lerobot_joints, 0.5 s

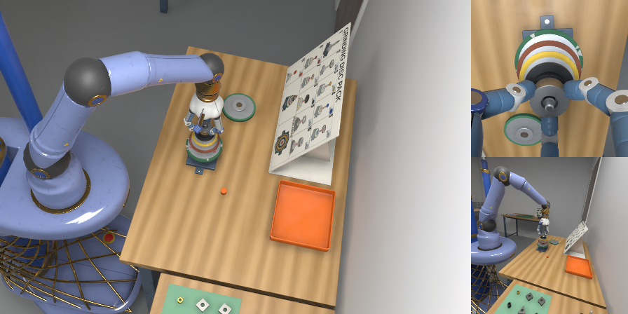R joints -2 21 39 106 -15 59 -100, 411 239 153, -1 0 -100, -84 54 1, 30, tips 0 -23 145, 19 12 145, -20 12 146. Torso joints 527. Base. Camera 559 -595 1402, -3 52 -86, 98 19 8
{"j1.pos": -1.8, "j2.pos": 20.9, "j3.pos": 39.4, "j4.pos": 105.6, "j5.pos": -15.0, "j6.pos": 59.3, "j7.pos": -100.0, "grip.pos": 21, "thumb_x.pos": 0.0, "thumb_y.pos": -23.2, "thumb_z.pos": 145.1, "index_x.pos": 19.5, "index_y.pos": 11.9, "index_z.pos": 145.5, "middle_x.pos": -19.6, "middle_y.pos": 11.5, "middle_z.pos": 145.9, "t1.pos": 526.6, "forward.pos": 0.0, "left.pos": 0.0, "turn_left.pos": 0.0}

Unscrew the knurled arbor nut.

{"j1.pos": 6.1, "j2.pos": 23.9, "j3.pos": 50.3, "j4.pos": 105.4, "j5.pos": -20.6, "j6.pos": 60.8, "j7.pos": -156.3, "grip.pos": 11, "thumb_x.pos": 0.0, "thumb_y.pos": 8.0, "thumb_z.pos": 125.6, "index_x.pos": -18.3, "index_y.pos": -10.9, "index_z.pos": 113.5, "middle_x.pos": 19.9, "middle_y.pos": -11.0, "middle_z.pos": 112.1, "t1.pos": 526.7, "forward.pos": 0.0, "left.pos": 0.0, "turn_left.pos": 0.0}
